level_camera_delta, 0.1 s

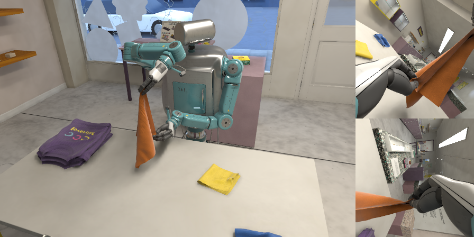R -158 403 982, -69 72 -1, -17 -18 -97, 0, tips 13 46 122, 22 52 125, 4 53 124. L -141 658 1043, -84 0 -54, -54 0 84, 0, tips 12 -49 119, 17 -58 125, 4 -54 123. Base. Camera 1618, -2 48 88, 100 4 0

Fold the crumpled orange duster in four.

R500500500500500500500t506526486i498480490m501490495 L500500500500500500500t507480489i503521491m501507497
